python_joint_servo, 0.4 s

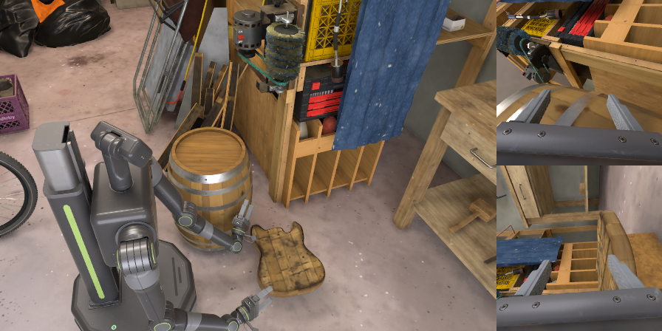R joints 3 4 60 138 -38 -51, 557 -179 270, 90 43 2, 3 -1 -100, 86. L joints 28 -9 23 47 97 48, 563 252 370, 49 71 51, 36 36 -86, 86. Torso joints 263. Camera 223 -1012 1815, 19 72 -67, 98 -22 4
right.servo_j([0.052, 0.070, 1.050, 2.411, -0.671, -0.889])
right.gripper.move(0.086)
left.servo_j([0.495, -0.160, 0.393, 0.821, 1.688, 0.837])
left.gripper.move(0.086)
torso.move(0.263)

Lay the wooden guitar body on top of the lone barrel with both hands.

right.servo_j([0.043, 0.070, 1.080, 2.389, -0.654, -0.862])
left.servo_j([0.462, -0.163, 0.471, 0.804, 1.652, 0.804])
torso.move(0.220)
